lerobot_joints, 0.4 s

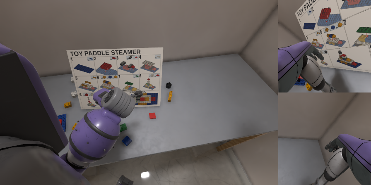R joints 131 44 -62 95 -101 107 -133, 494 -192 599, 0 0 -100, 100 0 0, 96, tips 15 -12 123, 21 106 124, 4 106 125, -13 107 122. L joints 5 7 -8 133 -41 -108 65, 297 294 118, -3 12 -99, -30 -95 -10, 57, tips 15 2 125, 15 -96 126, 6 -43 74, -10 -40 66. Torso joints 475. Base. Head 30 55. Camera 127 36 614, 50 29 -82, 50 -87 0
{"right_j1.pos": 131.2, "right_j2.pos": 43.8, "right_j3.pos": -61.9, "right_j4.pos": 95.4, "right_j5.pos": -100.5, "right_j6.pos": 107.3, "right_j7.pos": -132.9, "right_grip.pos": 100, "right_thumb_x.pos": 14.9, "right_thumb_y.pos": -12.1, "right_thumb_z.pos": 123.1, "right_index_x.pos": 21.1, "right_index_y.pos": 105.7, "right_index_z.pos": 124.2, "right_middle_x.pos": 4.0, "right_middle_y.pos": 106.3, "right_middle_z.pos": 125.3, "right_ring_x.pos": -12.5, "right_ring_y.pos": 106.7, "right_ring_z.pos": 121.6, "left_j1.pos": 4.7, "left_j2.pos": 7.3, "left_j3.pos": -7.5, "left_j4.pos": 133.3, "left_j5.pos": -40.6, "left_j6.pos": -108.3, "left_j7.pos": 64.7, "left_grip.pos": 59, "left_thumb_x.pos": 14.9, "left_thumb_y.pos": 2.3, "left_thumb_z.pos": 124.5, "left_index_x.pos": 15.3, "left_index_y.pos": -95.8, "left_index_z.pos": 125.6, "left_middle_x.pos": 6.3, "left_middle_y.pos": -43.5, "left_middle_z.pos": 74.4, "left_ring_x.pos": -10.0, "left_ring_y.pos": -40.5, "left_ring_z.pos": 65.8, "t1.pos": 475.4, "forward.pos": 0.0, "left.pos": 0.0, "turn_left.pos": 0.0, "pan.pos": 30.0, "tilt.pos": 55.0}

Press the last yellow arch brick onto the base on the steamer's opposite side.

{"right_j1.pos": 131.2, "right_j2.pos": 43.8, "right_j3.pos": -61.8, "right_j4.pos": 95.5, "right_j5.pos": -100.5, "right_j6.pos": 107.3, "right_j7.pos": -132.9, "right_grip.pos": 100, "right_thumb_x.pos": 14.9, "right_thumb_y.pos": -12.0, "right_thumb_z.pos": 123.1, "right_index_x.pos": 21.1, "right_index_y.pos": 105.6, "right_index_z.pos": 124.2, "right_middle_x.pos": 3.9, "right_middle_y.pos": 106.3, "right_middle_z.pos": 125.3, "right_ring_x.pos": -12.6, "right_ring_y.pos": 106.7, "right_ring_z.pos": 121.6, "left_j1.pos": 11.7, "left_j2.pos": 5.6, "left_j3.pos": -23.0, "left_j4.pos": 128.5, "left_j5.pos": -40.7, "left_j6.pos": -103.2, "left_j7.pos": 58.7, "left_grip.pos": 59, "left_thumb_x.pos": 15.6, "left_thumb_y.pos": 2.5, "left_thumb_z.pos": 124.9, "left_index_x.pos": 14.6, "left_index_y.pos": -95.1, "left_index_z.pos": 125.7, "left_middle_x.pos": 6.3, "left_middle_y.pos": -43.4, "left_middle_z.pos": 74.4, "left_ring_x.pos": -10.0, "left_ring_y.pos": -40.0, "left_ring_z.pos": 65.3, "t1.pos": 475.3, "forward.pos": -0.2, "left.pos": 0.1, "turn_left.pos": 0.0, "pan.pos": 30.0, "tilt.pos": 54.9}
